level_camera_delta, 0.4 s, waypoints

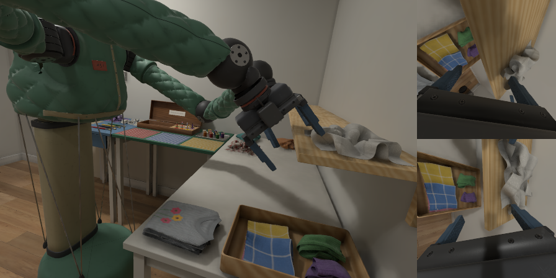R 181 115 427, 71 71 1, 71 -71 -3, 104. L 231 118 581, 39 71 -59, 43 -71 -56, 104. Base. Camera 1213, 2 25 97, 100 -8 0

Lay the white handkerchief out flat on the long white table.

R519519499500500500500 L510518486500500500500 B500500500
